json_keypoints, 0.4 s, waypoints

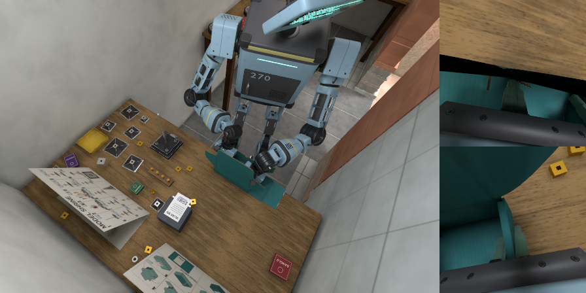R 431 -152 23, 46 -17 -87, -34 -94 1, 9. L 500 0 29, 19 -26 -94, -37 -91 18, 0. Base. Camera 958 -79 1116, -50 -8 -86, -24 97 6
{"right": {"points": [375.4, -130.9, 127.6, 435.5, -137.9, 23.0, 425.8, -165.2, 23.2]}, "left": {"points": [476.3, 31.5, 142.0, 496.0, -9.2, 30.3, 503.3, 9.0, 26.8]}, "base": [0.0, 0.0, 0.000]}

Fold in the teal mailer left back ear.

{"right": {"points": [375.2, -130.7, 127.4, 434.8, -139.3, 22.8, 426.0, -163.8, 23.1]}, "left": {"points": [477.5, 31.4, 143.5, 497.3, -9.4, 32.0, 504.7, 9.1, 28.4]}, "base": [0.0, -0.1, 0.000]}
